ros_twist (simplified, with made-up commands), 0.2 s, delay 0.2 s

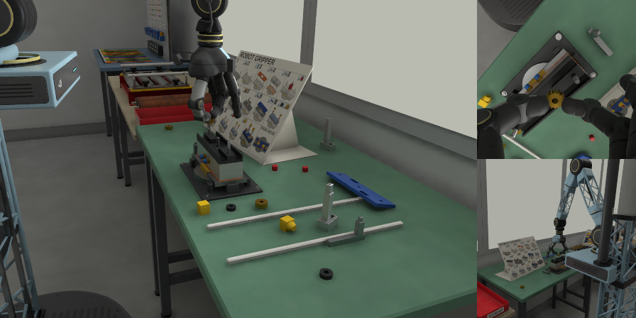R 514 -37 151, -1 1 -100, 63 78 0, 15, tips 0 -22 158, 30 94 176, 0 16 160, -30 94 176. Base. Camera 371 -1009 423, 20 91 -36, 98 -21 1

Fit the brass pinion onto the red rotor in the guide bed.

twist: {linear: {x: 0.009, y: -0.027, z: -0.037}, angular: {x: 0.01, y: 0.00, z: 0.12}}
gripper: {position: 0.000}
thumb: {thumb_x: 0.000, thumb_y: 0.000, thumb_z: 0.000}
index: {index_x: 0.000, index_y: 0.000, index_z: 0.000}
middle: {middle_x: 0.000, middle_y: 0.000, middle_z: 0.000}
ring: {ring_x: 0.000, ring_y: 0.000, ring_z: 0.000}
cmd_vel: {linear: {x: 0.000, y: 0.000}, angular: {z: 0.00}}
